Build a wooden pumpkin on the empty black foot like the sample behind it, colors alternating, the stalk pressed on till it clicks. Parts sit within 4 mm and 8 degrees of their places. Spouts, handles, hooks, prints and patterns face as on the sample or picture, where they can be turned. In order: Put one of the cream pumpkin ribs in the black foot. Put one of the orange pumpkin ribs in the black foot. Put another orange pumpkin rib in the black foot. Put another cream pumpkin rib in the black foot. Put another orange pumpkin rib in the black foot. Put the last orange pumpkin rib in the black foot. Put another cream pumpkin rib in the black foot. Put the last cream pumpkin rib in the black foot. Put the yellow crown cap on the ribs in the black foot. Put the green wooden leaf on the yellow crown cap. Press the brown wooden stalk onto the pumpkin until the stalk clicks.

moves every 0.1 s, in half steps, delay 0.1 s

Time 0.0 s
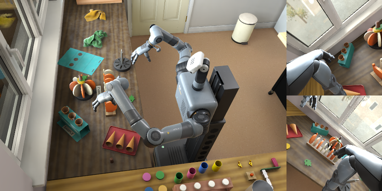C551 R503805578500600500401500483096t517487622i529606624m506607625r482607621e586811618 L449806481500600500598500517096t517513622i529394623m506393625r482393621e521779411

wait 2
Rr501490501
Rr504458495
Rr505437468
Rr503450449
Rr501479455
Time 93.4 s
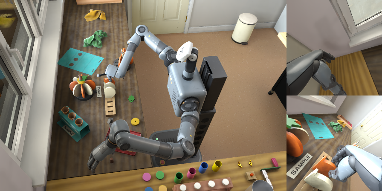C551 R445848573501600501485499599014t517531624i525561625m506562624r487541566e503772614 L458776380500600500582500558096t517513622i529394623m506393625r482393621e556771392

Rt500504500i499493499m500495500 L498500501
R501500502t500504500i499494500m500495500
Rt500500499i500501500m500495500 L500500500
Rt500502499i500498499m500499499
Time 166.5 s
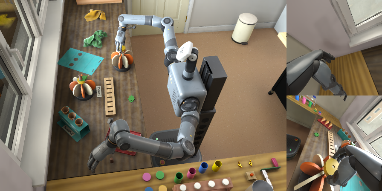C551 R464833644500600502466502406051t517513623i527582624m506580624r487542557e549768636 L458776380500600500582500558096t517513622i529394623m506393625r482393621e556771392

R499510498
R499510498
R500510500
R500512500
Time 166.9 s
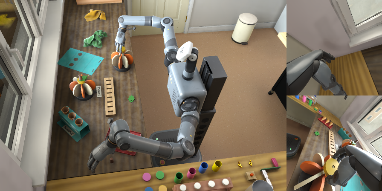C551 R464835644500600502466502406051t517513623i527582624m506580624r487542557e548768636 L458776380500600500582500558096t517513622i529394623m506393625r482393621e556771392

R500512500
R500510500
R500510500
R500510500
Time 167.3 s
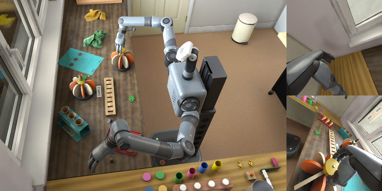C551 R464837644500600502466502406051t517513623i527582624m506580624r487542557e547769636 L458776380500600500582500558096t517513622i529394623m506393625r482393621e556771392

R500510500
R500510500
R500510500
R500512500
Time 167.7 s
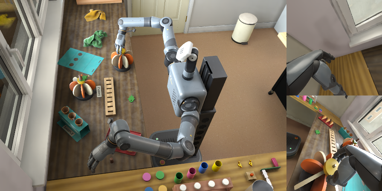C551 R464840644500600502466502406051t517513623i527582624m506580624r487542557e547769636 L458776380500600500582500558096t517513622i529394623m506393625r482393621e556771392

R500512500
R500510500
R500510500
R500510500
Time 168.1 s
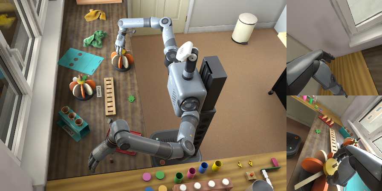C551 R464842644500600502466502406051t517513623i527582624m506580624r487542557e546769636 L458776380500600500582500558096t517513622i529394623m506393625r482393621e556771392

R500508500
R503508501
Rt500516498m500492499r500501499
R498500501
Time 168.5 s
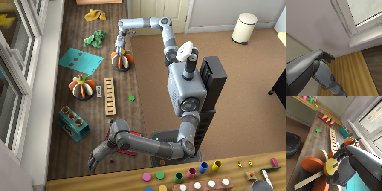C551 R464843644500600502466502406051t517513623i527582624m506580624r486542557e546769636 L459776379500600500582500558096t517513622i529394623m506393625r482393621e556771392

R500500500
R500502500
hold
hold
hold
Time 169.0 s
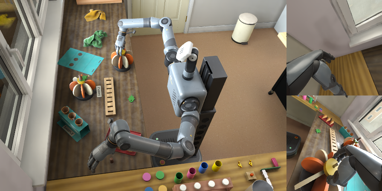C551 R464843644500600502466502406051t516513623i527582625m506581624r486543556e546769636 L459776380500600500582500558096t517513622i529394623m506393625r482393621e556771392

R501500502t501514499i500493500m500493499
Rt501506500i500497500m500497500
R500500500t500499500i500501500m500501500
R500498500t500499500
R500492500t500499500i500502500m500502500
R500482500t500498500i500502500m500502500
R502468499t500495500i500504500m500504500r500500501
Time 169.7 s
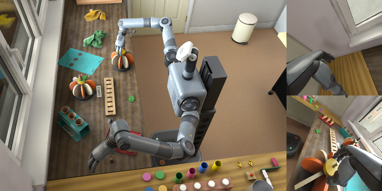C551 R464841644500600502466502406056t516511624i527584625m506583625r486543556e546769636 L458776380500600500582500558096t517513622i529394623m506393625r482393621e556771392

R502460499t500493500i501506500m500506500r500499505
R500466500i500504500
R500476500t501497500m500503500r500499505
R501488502r500499505
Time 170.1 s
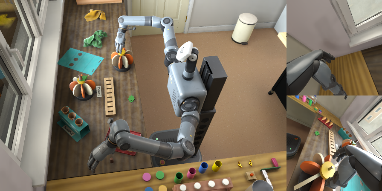C551 R464833644500600502466502406068t516504624i527589625m506589625r487542562e548768636 L458776380500600500582500558096t517513622i529394623m506393625r482393621e556771392

Rr500499505
R500500500r500499504
hold
hold
Rt500498500i500503500m500495499
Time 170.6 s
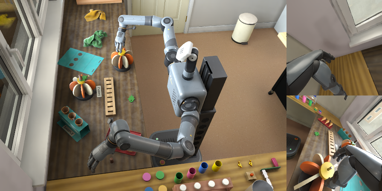C551 R464833644500600502466502406069t517504624i527589625m506589625r487540567e549768636 L458776380500600500582500558096t517513622i529394623m506393625r482393621e556771392

Rt500493500i501508501m500478491
Rt500488499i501512500m500463474
Rt500486499i501511499m500464461
Ri501507498m500479463
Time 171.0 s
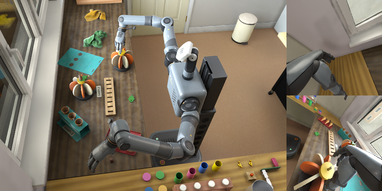C551 R464833644500600502466502406068t517492623i529602625m506551598r487540567e548768636 L458776380500600500582500558096t517513622i529394623m506393625r482393621e556771392

hold
hold
Rm500500497
R500498500t500502501i500501500m500500498
R500490500
